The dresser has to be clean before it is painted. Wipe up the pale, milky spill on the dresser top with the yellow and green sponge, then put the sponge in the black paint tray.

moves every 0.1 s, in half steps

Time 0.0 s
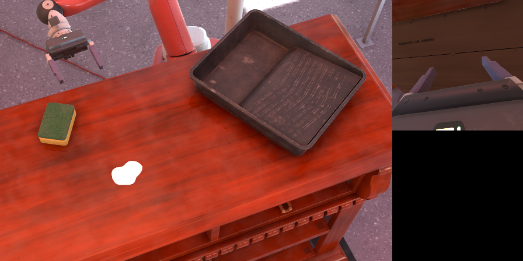C558 R428839506546515413412493452110e476837599

R501500498
R501496498
R501484498e500484500
R504468497e500466500
R502454496e500454500
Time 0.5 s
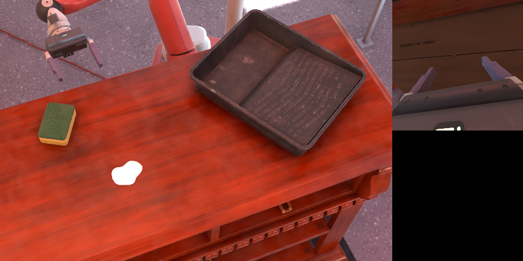C558 R428836506546515413412493452110e476833599

R501446498e501452498
R501444498e502452496
R503450499e501456498
R503458499e500458500
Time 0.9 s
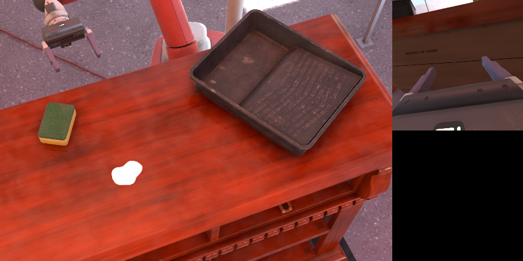C558 R428824506546515413412493452110e476824599

R501458498e499458502
R502456496e500456500
R502458496e500456500
R501462498e499458502
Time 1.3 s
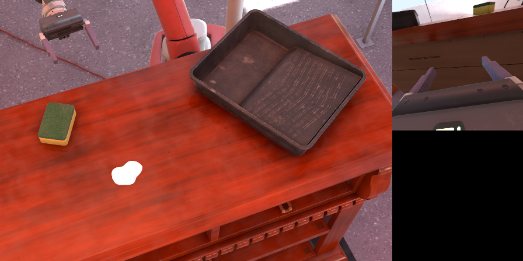C558 R428815505546515413412493452110e476815599

R501470498e498460504
Re499476502
hold
hold
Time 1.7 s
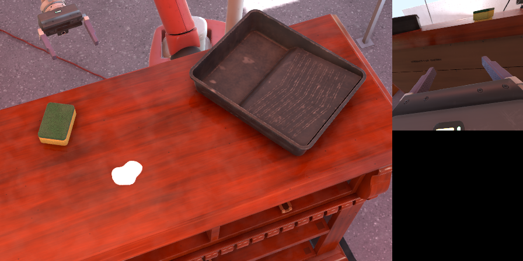C558 R428812505546515413412493452110e476809599

hold
hold
R504488491502504501500
R506476483504508502500
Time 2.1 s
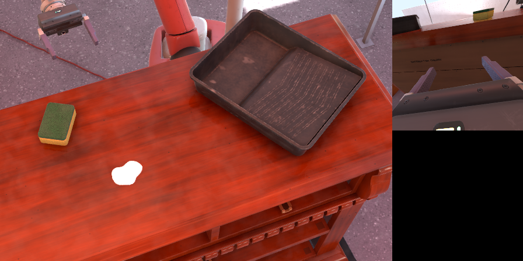C558 R428811505546515412412493453110e477809599

R506460472508514502500
R504448462510520502500
R508434449512528503500
R510424441514532502500
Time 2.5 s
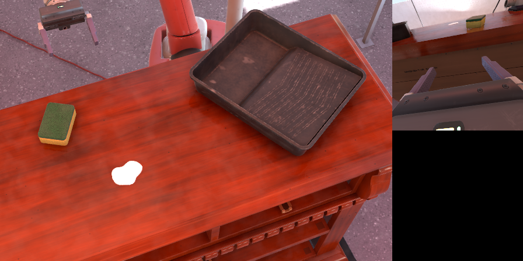C558 R429801498533522408406494465110e486803591

R510422436515532500500
R510426436515532500500
R511432434515532500500
R510440432516532499500
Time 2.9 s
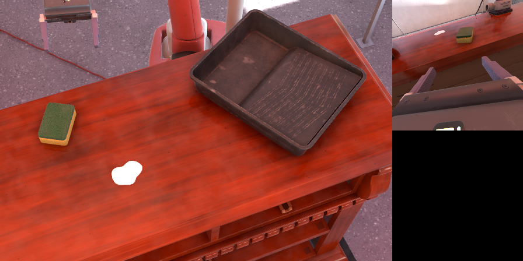C558 R431786485511533406401496487110e496797579

R509456425517528497500
R505472418517524497500
R498482409517520497500
R492486404517518497500
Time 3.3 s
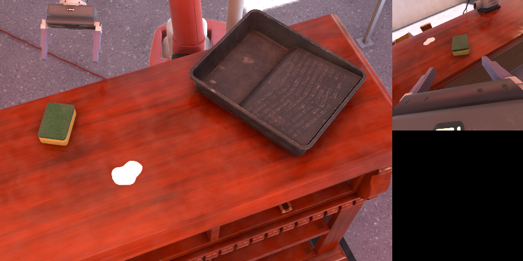C558 R432779471496543410400499503110e497795563

R489490409514516498500
R489492424510512498500
R491492449505508498500
R491494467504506500500
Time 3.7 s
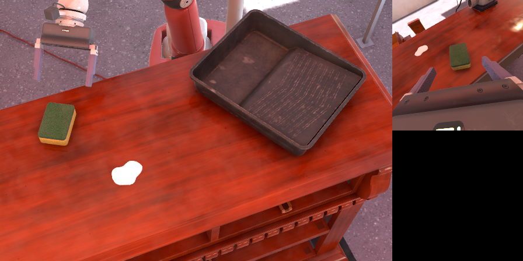C558 R430777452488552416401500514110e494795544

R495496487
R499498497500500500500
hold
hold
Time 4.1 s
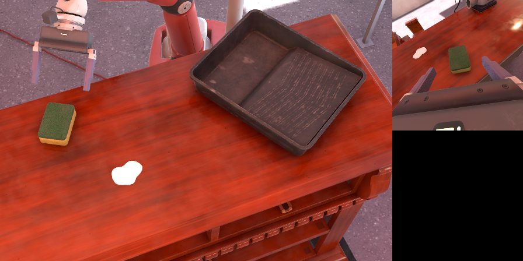C558 R429777450487553416401500515110e494796541

hold
hold
hold
R501498503
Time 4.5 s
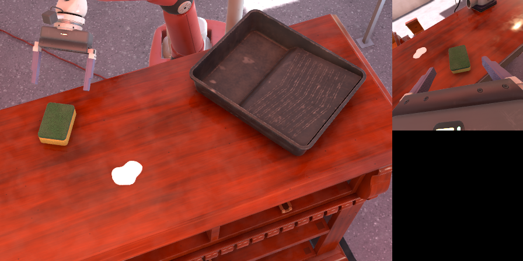C558 R429777450487553416401500515110e494796541

hold
hold
R498502495500500500484
R498508486
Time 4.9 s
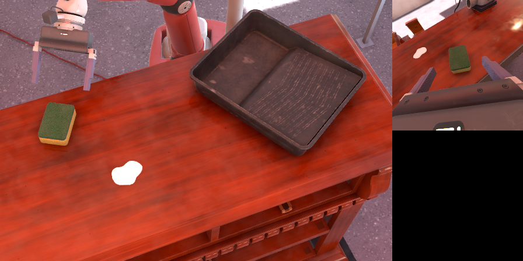C558 R429777450487553416401500515110e494796541

R495520469
R493526459
R493532455
R494534460
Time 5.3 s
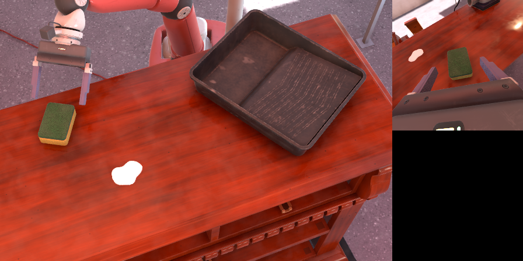C558 R428782442487553416401500515094e493797537

R497536468
R498532477
R498526486
R499520493
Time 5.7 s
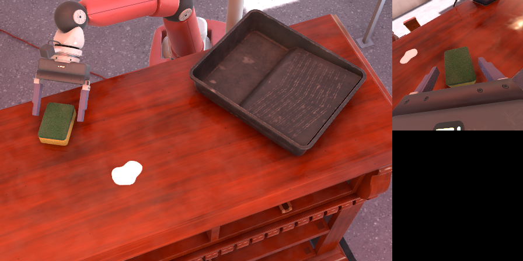C558 R427789436487553416401500515094e494797536

R499512497
hold
hold
R501498503500500500460
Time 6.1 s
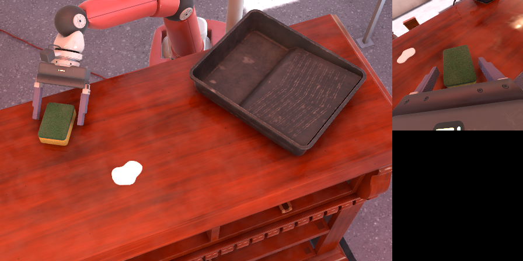C558 R427791435487553416401500515094e494797536

R501498503500500500460
R501498503500500500464
hold
hold
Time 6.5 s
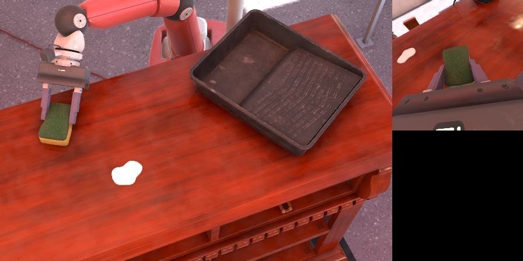C558 R427791435487553416401499515054e494797536

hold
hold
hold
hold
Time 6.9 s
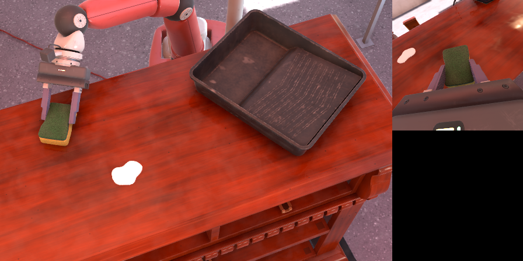C558 R427791435487553416401499515053e494797536

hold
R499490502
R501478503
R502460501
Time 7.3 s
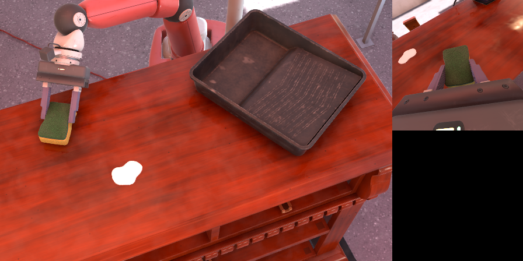C558 R427790435487553416401500515053e494797535

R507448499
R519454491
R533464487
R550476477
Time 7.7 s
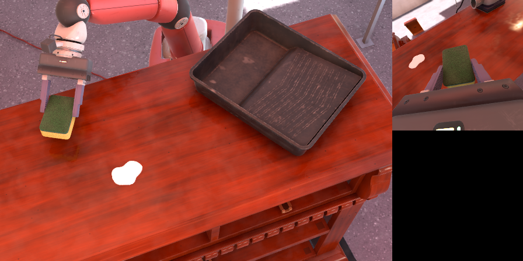C558 R431780434487554417401500515063e492799530

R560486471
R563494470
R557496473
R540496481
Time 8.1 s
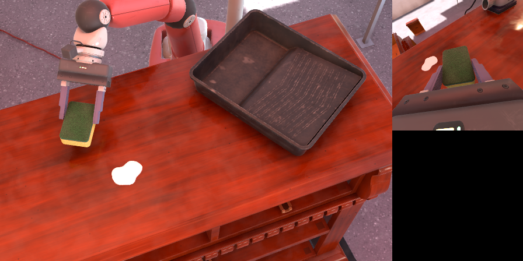C558 R441779428487553416401499515064e496798531

R526496488
R511498496
R504498500
hold
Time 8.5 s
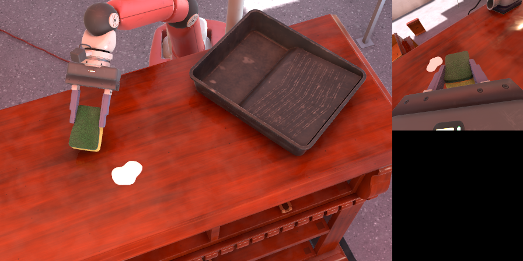C558 R446778425487553416401499515054e497798531

hold
hold
hold
R498506504496500500500
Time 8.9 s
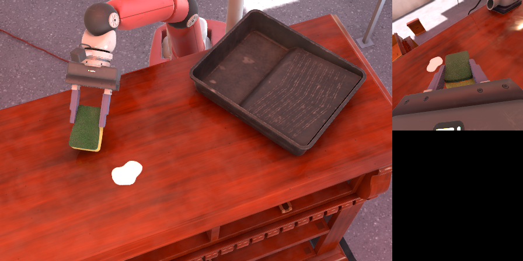C558 R446778425487553416401499515053e497798530

R498516504493500501500
R500526504491500500500
R500536504491500500500
R502540505493498501500
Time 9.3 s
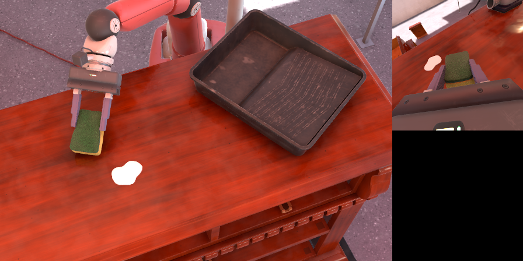C558 R446783426487549414401500515053e498796539

R502538505497500501514
R501530503
R499522502500500500500
R498510504
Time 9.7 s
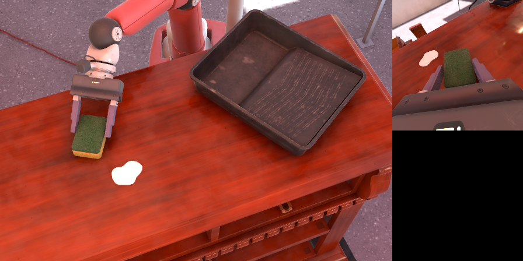C558 R446790426487547413401500515067e498795545

hold
hold
R499498502500500500479
hold
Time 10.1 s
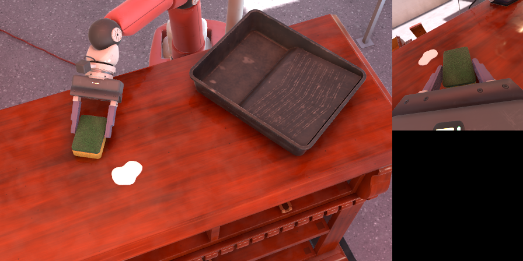C558 R446791426487547413401500515066e498795545

hold
hold
hold
hold
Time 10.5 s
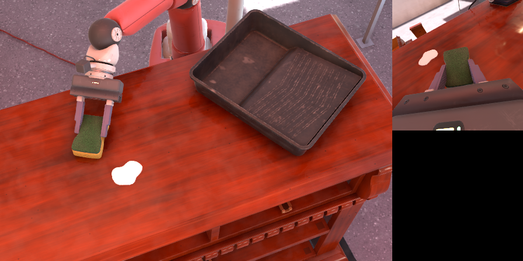C558 R446791426487547413401500515049e498795545

hold
hold
R499492502
R499482502
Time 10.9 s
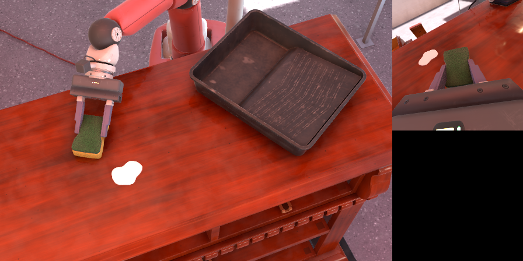C558 R446791426487547413401500515049e498795545

R502464501
R504452497
R512452488500502500500
R519460482
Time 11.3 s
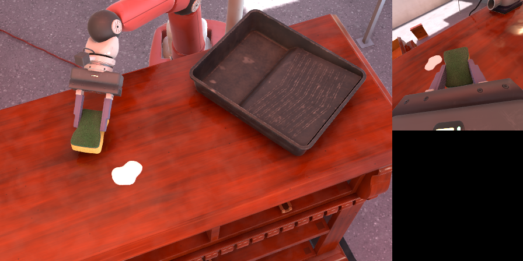C558 R447782425486547413401500515049e499796539

R519472482
R514484489500502500500
R507492494
hold
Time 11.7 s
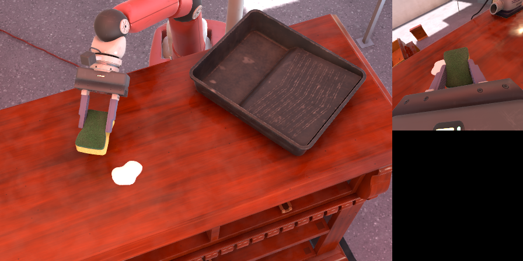C558 R451778422485548413401500517049e499797535

R499498502498500499500
hold
hold
R504500495
